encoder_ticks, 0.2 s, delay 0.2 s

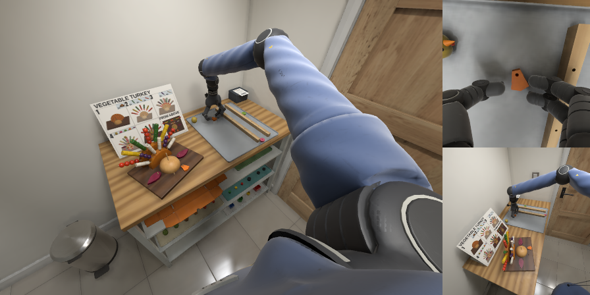R joints 102 31 -136 54 -62 30 -157, 982 -499 22, 0 0 -100, 8 -100 0, 36, tips 0 -30 158, 15 29 160, -15 29 160. Torso joints 706. Base. Camera 129 -49 666, 62 -37 -70, -51 -86 0
3209,2399,498,2666,1346,2394,256,36,0,-30,158,15,29,160,-15,29,160,706,0,0,2048

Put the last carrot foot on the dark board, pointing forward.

3201,2399,501,2665,1353,2389,259,21,0,-23,158,15,20,160,-15,21,160,706,0,0,2048
